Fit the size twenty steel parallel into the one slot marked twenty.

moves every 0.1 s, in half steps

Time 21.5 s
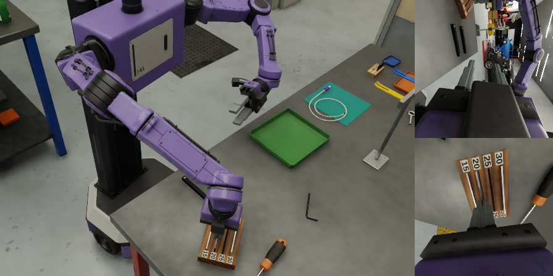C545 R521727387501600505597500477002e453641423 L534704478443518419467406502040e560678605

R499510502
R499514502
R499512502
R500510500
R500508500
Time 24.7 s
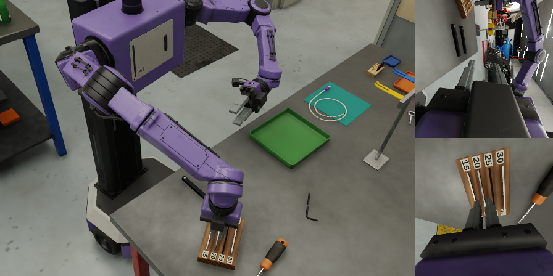C545 R521725387501600499597499477013e452637424 L535704478443518420467406502040e560678605

R467414531479500479500
R467428531481500480500
R475450523487500485500
hold
hold
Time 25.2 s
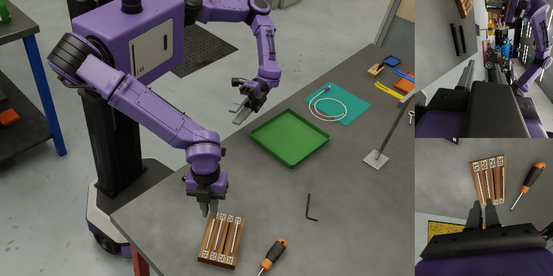C545 R515711393515598487596483478013e437621428 L534704478443518420467406502040e560678605

hold
hold
hold
hold
hold
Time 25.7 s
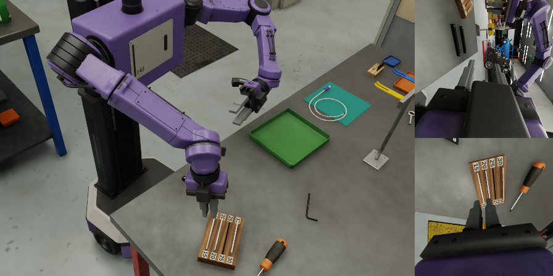C545 R515711393514598487596483478013e437621428 L534704478443518420467406502040e560678605

hold
hold
hold
hold
hold
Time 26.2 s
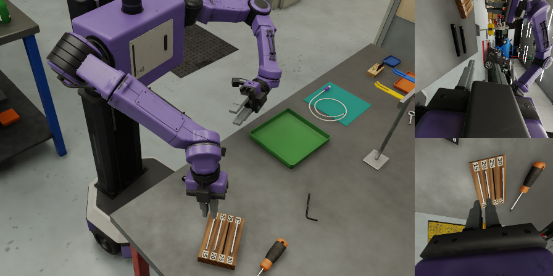C545 R515711393514598487596483478013e437621428 L534704478443518419467406502040e560678605

hold
hold
hold
hold
hold
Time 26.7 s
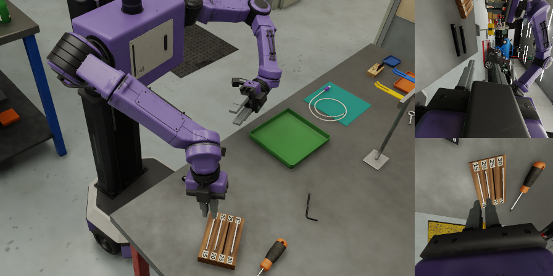C545 R515711393514598487596483478013e437621428 L534704478443518419467406502040e560678605

done
